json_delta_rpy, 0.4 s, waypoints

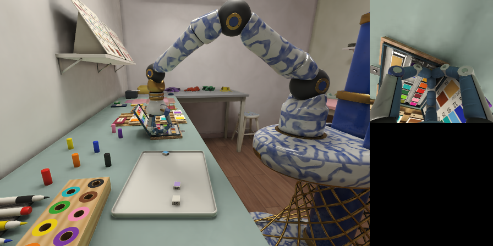R 588 -121 16, 1 0 -100, 100 1 1, 1, tips 0 -9 129, 7 4 130, -7 4 130. Base. Camera 503 592 277, -4 -96 -29, -100 4 0

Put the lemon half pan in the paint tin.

{"arm": {"position": {"x": -6.0, "y": 21.8, "z": 23.5}, "rotation": {"roll": 0.0, "pitch": 0.4, "yaw": -6.8}, "grip": 0.18, "thumb": {"thumb_x": 0.0, "thumb_y": -13.0, "thumb_z": 4.4}, "index": {"index_x": 11.2, "index_y": 6.8, "index_z": 3.3}, "middle": {"middle_x": -11.2, "middle_y": 7.0, "middle_z": 3.3}}, "base": {"forward": -0.1, "left": 0.1, "turn_left": 0.0}}
